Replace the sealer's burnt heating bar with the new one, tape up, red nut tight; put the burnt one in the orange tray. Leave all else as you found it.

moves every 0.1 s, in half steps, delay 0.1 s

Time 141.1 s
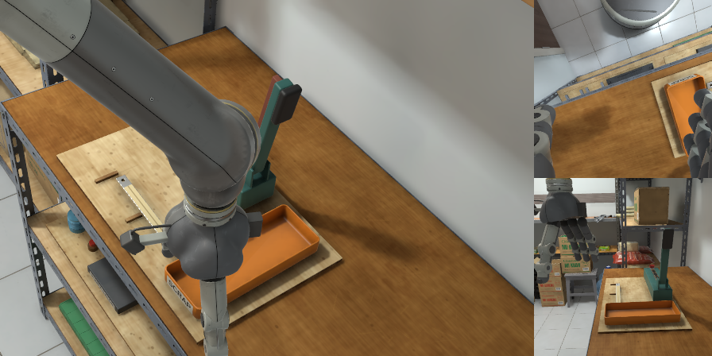C546 R501704386500600500476500597152t500408676i530590678m500590678r470590678e422575386

hold
B500500503
B500500513
B500500525
B500500537
R499500504 B500500548
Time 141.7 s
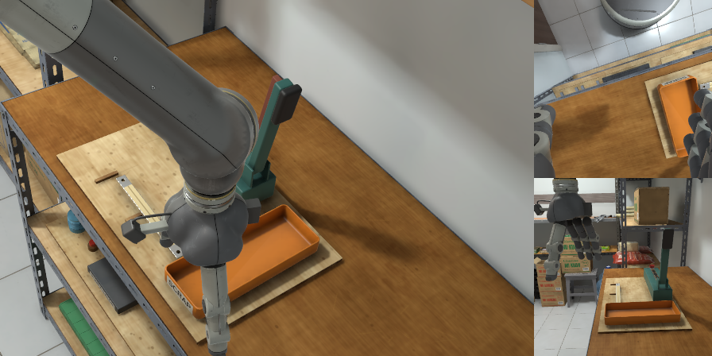C546 R500704395500600500469500595152t500408676i530590678m500590678r470590678e421575390

B500500557
B500500564
B500500570
B500500573
B500500574
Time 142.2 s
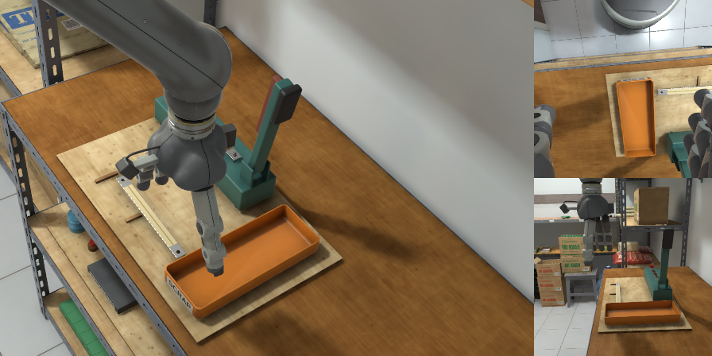C546 R491704428500600500446500584152t500408676i530590678m500590678r470590678e416575403

B500500573
R500500500 B500500570
B500500565
B500500558
B500500549
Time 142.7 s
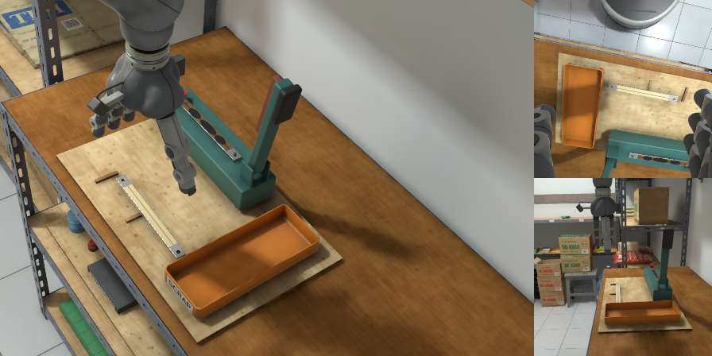C546 R473704458500600500426500567152t500408676i530590678m500590678r470590678e407575414

B500500539
B500500528
R502498499 B500500516
R503498498 B503500508
R503500498 B513500515
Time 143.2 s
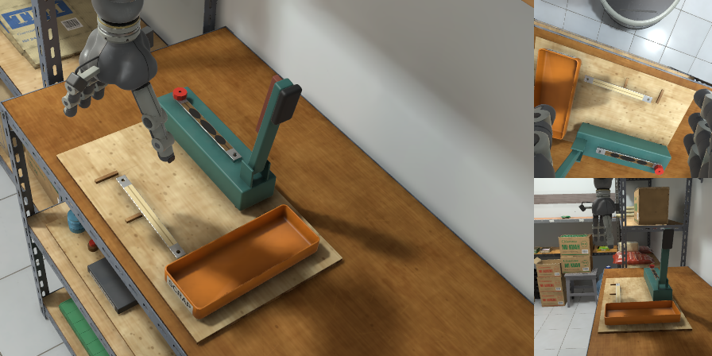C546 R465703468500600500420500560152t500408676i530590678m500590678r470590678e403575418

R501502502 B528501531
B542502547
B549502555
B550502555
B544502550
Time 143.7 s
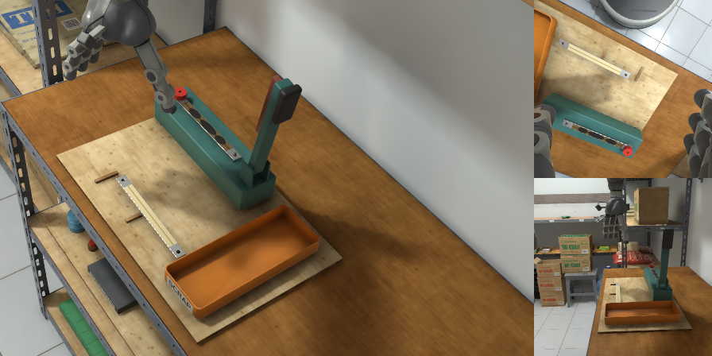C546 R459704502500600500411500545152t500408676i530590678m500590678r470590678e407575442

R497498499 B533501538
B517501520
R502498493
hold
hold
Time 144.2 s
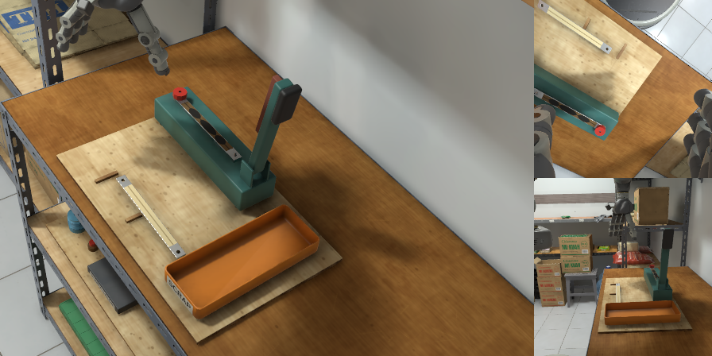C546 R455704515500600500408500539152t500408676i530590678m500590678r470590678e408576452

hold
hold
hold
hold
hold
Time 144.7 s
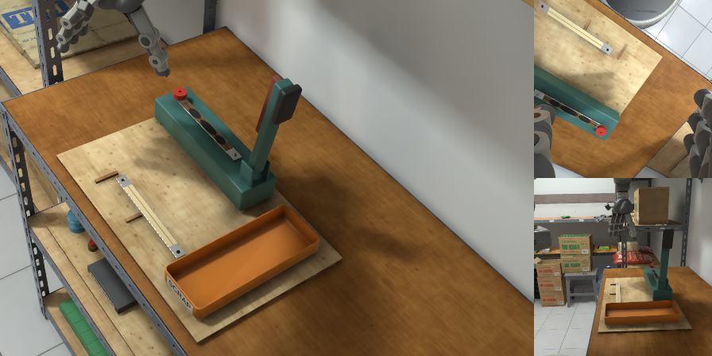C546 R455704515500600500408500539152t500408676i530590678m500590678r470590678e408575452

R505506507500544500500t500505500i500495500m500495500r500495500
R509510514500588500500t500512500i500488500m500488500r500488500
R512512517500602500500i500489500m500489500r500489500
R512514517500606500500t500510499i500490499m500490499r500490499
R510512516500608500500t500508499i500490499m500490499r500490499
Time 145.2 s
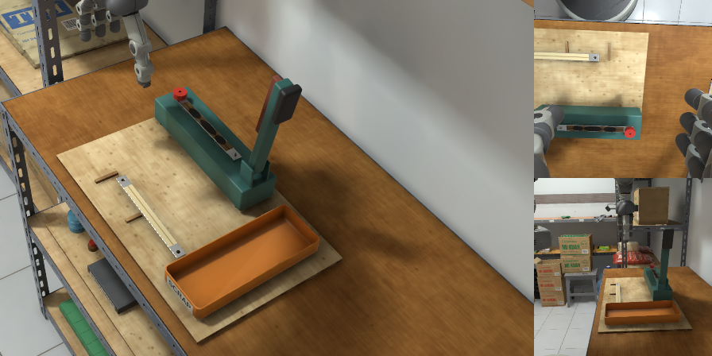C546 R458706519500600500459500591135t500420676i530577678m500577678r470577678e407578458

R510512516500606500500t500507500i500489500m500489500r500489500
R512514517500606500500t500506500i500488500m500488500r500488500e482518538
R512514517502606499500t500507500i500487500m500487500r500487500
R512514517499606498500t500507500i500488500m500488500r500488500
R514512516500606500500t500508499i500488500m500488500r500488500
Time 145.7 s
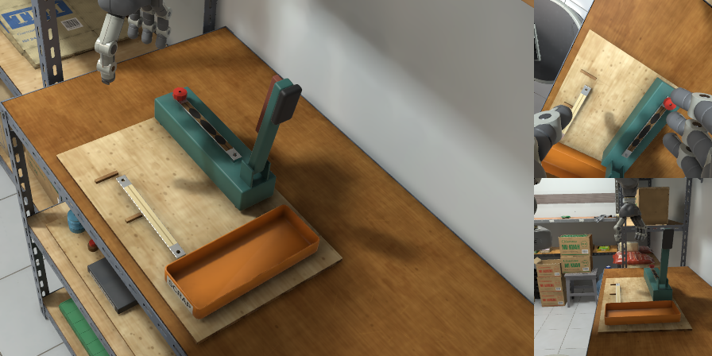C546 R461710523500600500558500581106t500430676i530559678m500559678r470559678e402583469

R512514517502606499500t500509499i500488500m500488500r500488500
R512516517499606498500t500510500i500488500m500488500r500488500
R512516517500606500500t500511500i500488500m500488500r500488500e473534548
R513516519502606499500t500511500i500488500m500488500r500488500
R515516518502606499500t500511500i500488500m500488500r500488500
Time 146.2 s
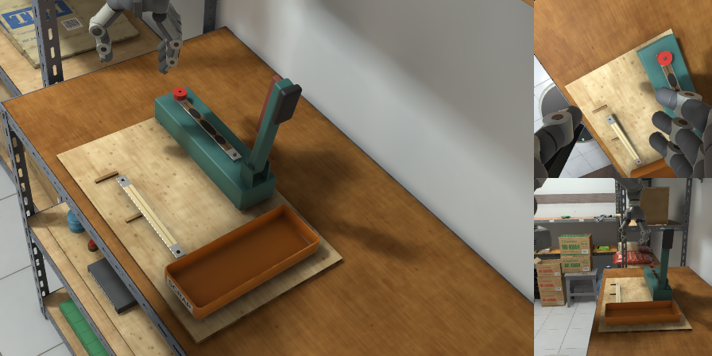C546 R464714528500600500600500490076t500443676i530542678m500542678r470542678e396592481

R517516517500606500500t500511500i500490500m500490500r500490500
R518518519500606500500t500512500i500495500m500495500r500495500
R518520519499606498500t500512500i500497500m500497500r500497500
R518520519499606498500t500512500
R518520519502606499500t500502500i500498500m500498500r500498500e478564546
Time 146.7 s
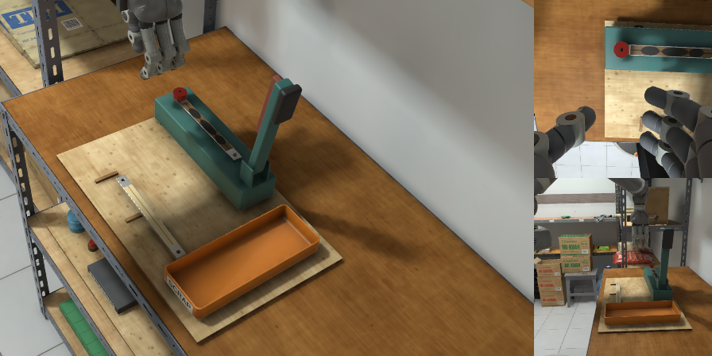C546 R469719534500600499542499409051t500459676i530532678m500532678r470532678e390607495

R520522520502606499500t500513497i500492498m500492498r500492498e483570547
R523524522500606500500t500505500i500499500m500499500r500499500e490574544
R525526523500606500500t500505500i500501500m500501500r500501500
R529530521500604500500
R529532521502598499500
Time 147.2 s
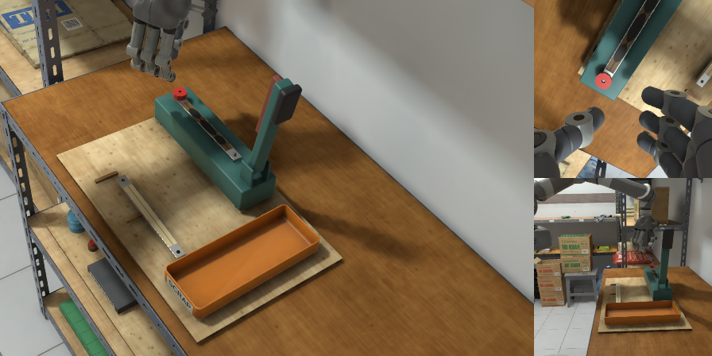C546 R476726540499600499443499418041t500466676i530530678m500530678r470530678e388628507

R529530521501586497500
R519518512500552500500
R506506504500518500500
R500500500502502499500
hold
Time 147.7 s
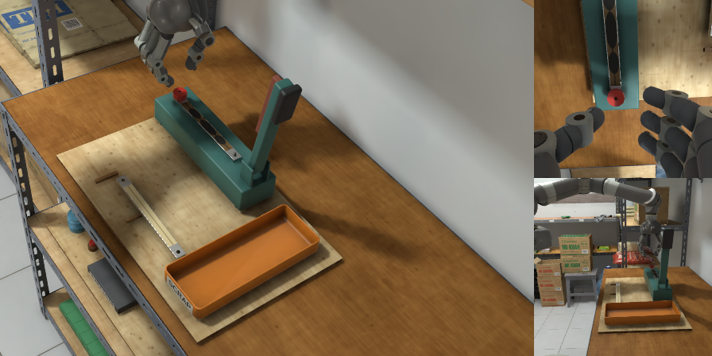C546 R480731543500600500414500448042t500466676i530531678m500531678r470531678e390637510

R500502500
R503522509
R505544519
R504562522
R504568518
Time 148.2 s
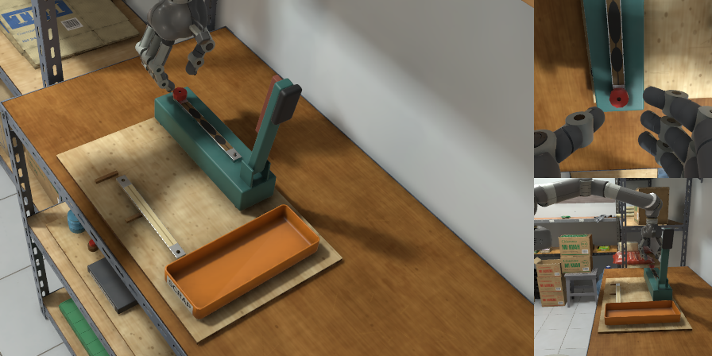C546 R481740546500600500415500448042t500466676i530531678m500531678r470531678e393643511

R503554508
R501534502
R500514500
hold
R500500500
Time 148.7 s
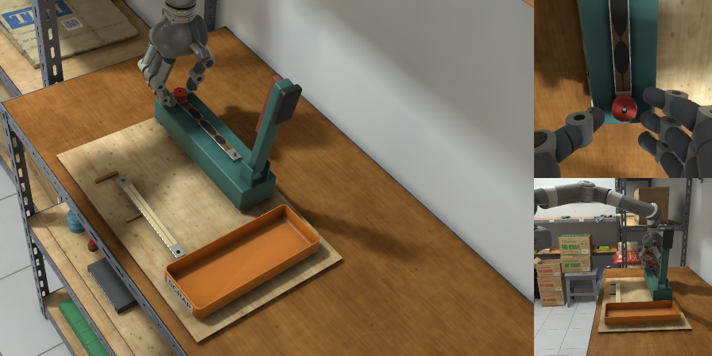C546 R481748548500600500415500448042t500466676i530531678m500531678r470531678e394648512

hold
Rt500503500i500498500m500498500r500498500
R500500500500498500500t500511500i500489500m500489500r500489500
R500500500500496500500t500511500
R500500500500496500500t500508500i500493500m500494500r500494500
R500500500500496500500t500508498i500496499m500496499r500497499
R502500499500494500500t500519492i500492497m500491497r500492497
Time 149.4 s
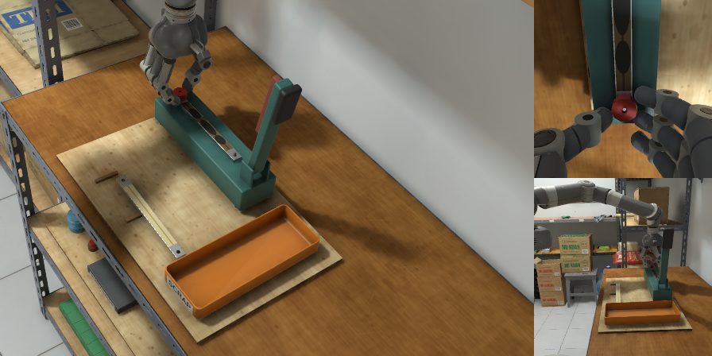C546 R481748548500600500416500445022t500477675i530521678m500522678r470522678e394648512

R501500497500492500500t500530485i500485494m500484494r500485494
R499498498500486500500t500523489i500490496m500486495r500489496e496500499
R498498494500478500500t500519492i500491498m500484495r500493499
R495498493500462500500t500521490i500490497m500483494r500497500
R495498493500444500500t500523489i500488496m500481494r500497499
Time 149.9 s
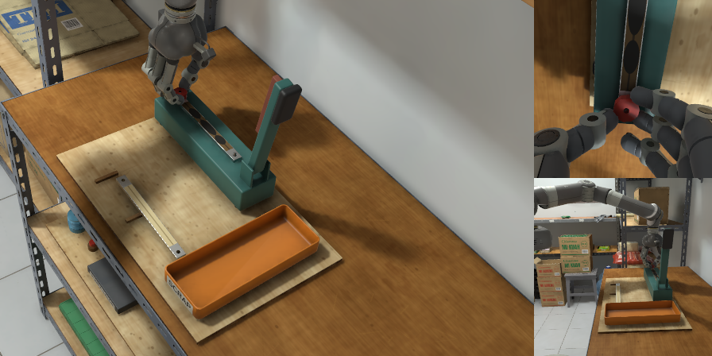C546 R481748548500600500429500429016t500482674i530517676m500521677r470508674e395647512

R495498491500424500500t500524488r500497499
R496498489500406500500t500524489i500487496m500480494
R497498486500396500500t500521490i500488496m500482493r500499500
R499498485500394500500t500519492i500489497m500482494r500501501
R503498486502394499500t500517493i500491497m500484495r500502502e522460485
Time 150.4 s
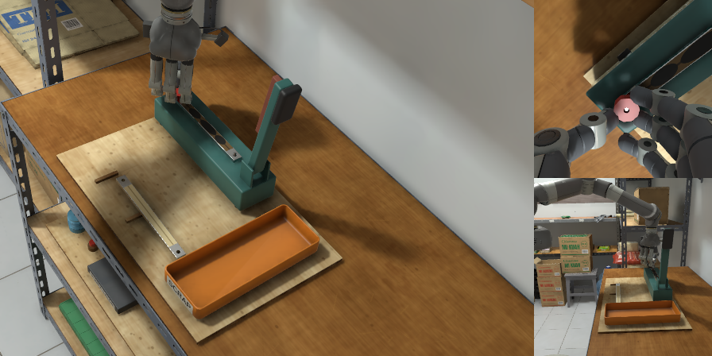C546 R479748545500600499510500401016t500483674i530517677m500521678r470506673e399635509

R506498487502392499500t500516493m500485495r500503501
R509498488500392500500t500514494i500493497m500486495r500503501
R509498490500392500500t500512495i500494498m500487496r500504501
R511498494500392500500
R513498495500392500500t500511496m500488496
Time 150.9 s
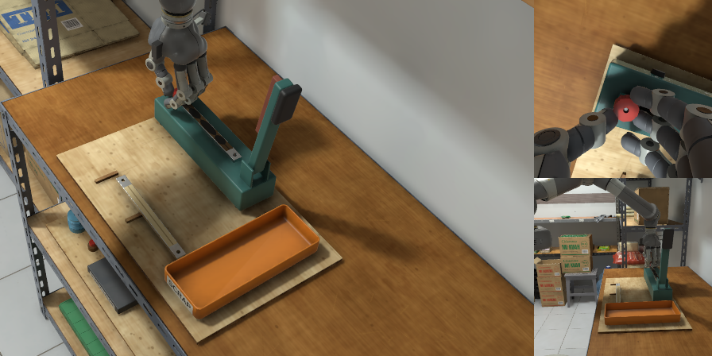C546 R480748542500600500591500459017t500482674i530517677m500522678r470510675e408625504

R513498500501392502500
R513498502501392502500
R512500504500392500500e539482479
R511500507500392500500e537486480
R510498509500392500500i500495499r500501501e541488477
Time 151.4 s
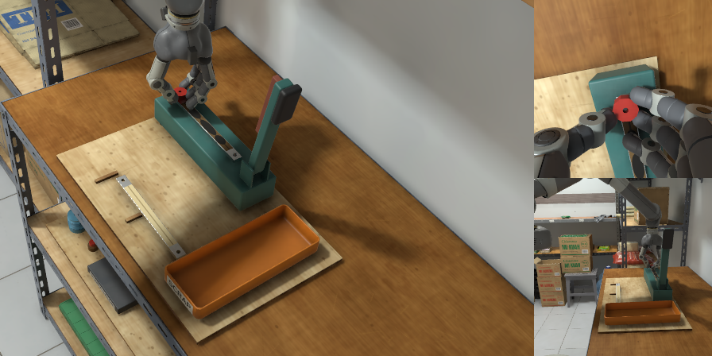C546 R484748542500600499582500558017t500481675i530516677m500521678r470511675e420619497

R508500510501392502500e539490477
R504500511501392502500t500511496m500489497
R502500512500392500500t500510496i500495498r500501500
R500500513500392500500t500509497i500496499m500490497
R496500512500392500500r500501500
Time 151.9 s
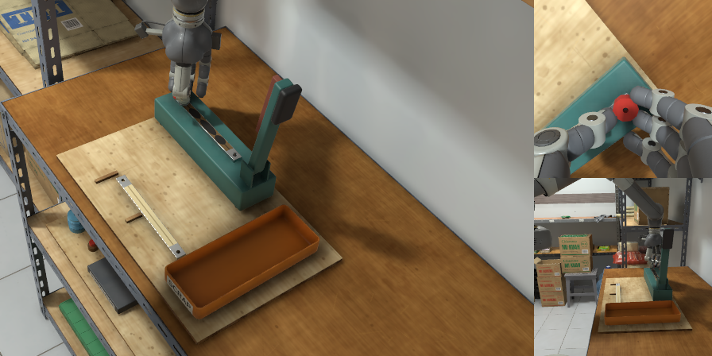C546 R486748545500600500491500600017t500481675i530517677m500521678r470513676e431617491

R493500511501392502500t500508497i500497499
R493500509501394502500m500491497
R490500508500394500500t500508497r500501501
R489500506500396500500e521500486
R492500503500430500500t500507497
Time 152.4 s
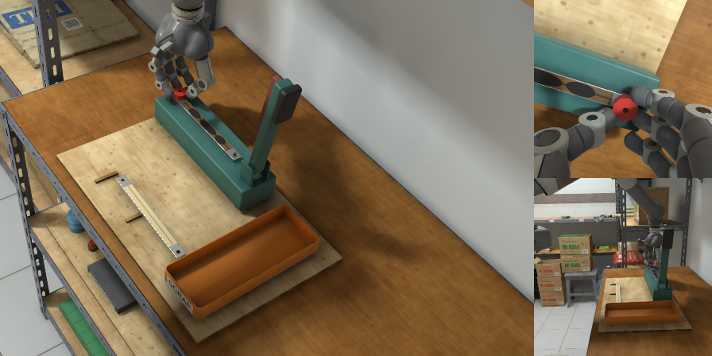C546 R484748548500600500410500543017t500481675i530517677m500521678r470514676e439616486

R496500499500474500500r500501500
Rt500507498
hold
Rt500507498m500492498
R497500499498502501500t500503499i500499500m500497499
R497500499498506501500t500499500i500501500m500501500
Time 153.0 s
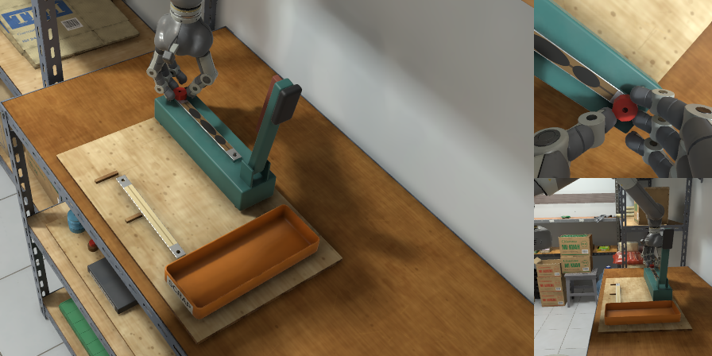C546 R484748548500600500405500532018t500480675i530517677m500521678r470515676e439616485

R499500498500514500500t500498500i500502500m500502500r500502500
R499500496500522500500t500497500i500504500m500503500r500503500
R501500496500542500500t500496500i500505500m500504500r500505500
R505500496500568500500t500493500i500507501m500506500r500509501
R506500494500590500500t500493500i500506501m500503500r500509501
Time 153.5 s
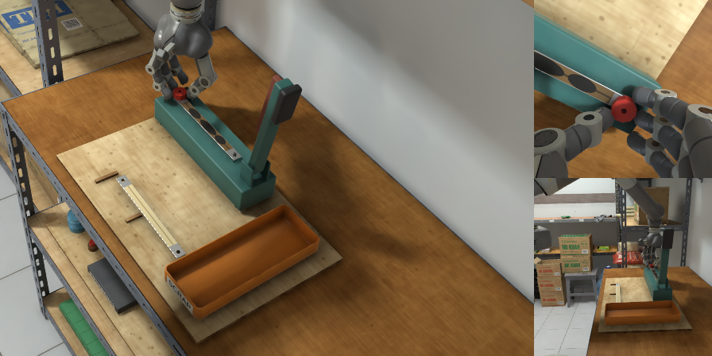C546 R484748547500600500417500556026t500476676i530521677m500525678r470518676e437616487

R505500492500604500500t500495500i500505501
R503500490500610500500t500498500r500504501
R502500489500612500500
R500500489500612500500e461504523
R497500491500612500500e458508526
